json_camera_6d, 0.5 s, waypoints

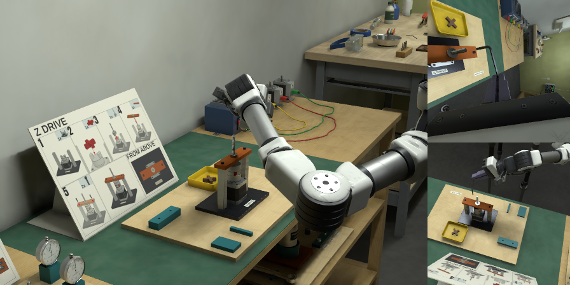R 123 -59 1608, 27 24 93, 18 -97 19, 3. Base. Camera 761, 0 -94 -35
{"arm": {"position": [0.123, -0.059, 1.608], "rotation": [-0.948, -0.113, 0.299, 0.176, -0.965, 0.194], "gripper": 0.003}, "base": [0.000, 0.000, 0.000]}

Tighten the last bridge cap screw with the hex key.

{"arm": {"position": [0.090, -0.004, 1.587], "rotation": [-1.000, 0.008, -0.010, -0.011, -0.937, 0.349], "gripper": 0.000}, "base": [0.000, 0.000, 0.000]}
